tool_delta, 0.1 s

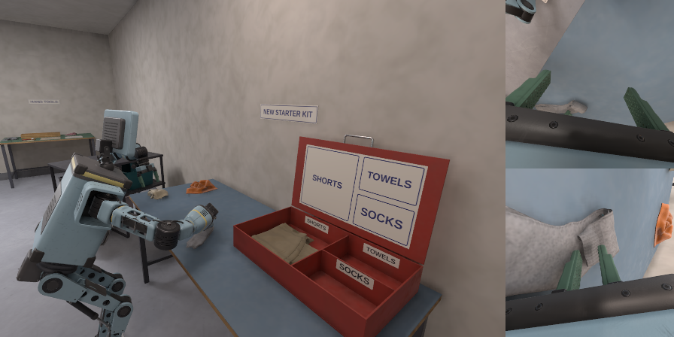R -283 701 1361, -31 66 68, -37 -75 55, 25. L -664 529 1579, 29 95 -13, 43 -1 90, 110. Base. Camera 1561, 0 26 97, 100 -1 0

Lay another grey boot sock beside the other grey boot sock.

R500506493515500500505 L500500500 B500500500
